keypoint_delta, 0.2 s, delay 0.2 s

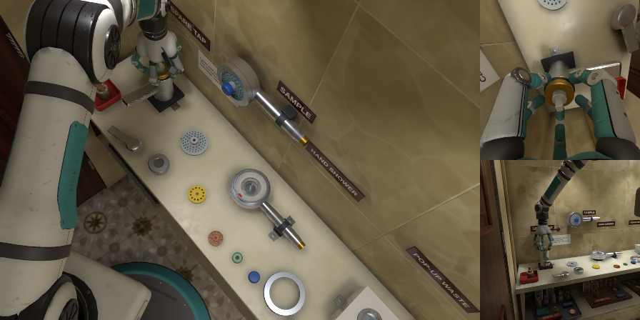R -130 939 667, 0 100 0, -89 0 45, 57, tips 0 -37 146, 35 -11 146, 21 29 146, -22 30 146, -35 -11 146. Camera 1073, 9 92 39, 100 -10 0

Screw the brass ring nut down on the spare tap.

R500501501478500510523501488t500510500i489503500m494491500r506491500l511503500
